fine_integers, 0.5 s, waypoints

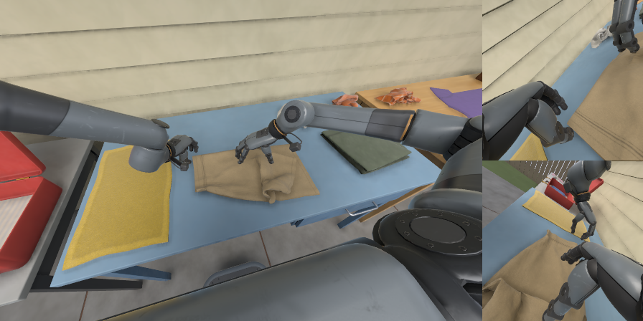R 470 -160 926, -1 0 -100, 34 94 0, 96, tips 17 -13 122, 29 102 125, 6 107 124, -18 107 121. L 571 71 905, 22 -10 -97, -86 45 -24, 36, tips 16 -20 124, 26 -73 125, 6 -73 124, -15 -73 121. Base. Head -14 52. Camera 123 -18 1390, 60 -15 -78, -25 -97 0
47023,-15966,92603,-5474,-30867,23,9600,1657,-1317,12175,2865,10208,12477,560,10702,12436,-1800,10710,12113,57130,7134,90464,-15534,25523,-3052,3581,1635,-2040,12355,2587,-7274,12485,560,-7267,12433,-1492,-7301,12076,0,0,0,-2498,9012

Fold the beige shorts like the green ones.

47048,-15992,92626,-5472,-30870,20,9573,1674,-1272,12221,2872,10526,12396,560,10620,12451,-1812,10685,12094,59533,7199,90039,-9175,29503,-2169,3635,1640,-1999,12360,2580,-7268,12500,560,-7278,12422,-1509,-7291,12078,13,0,4,-2498,9011
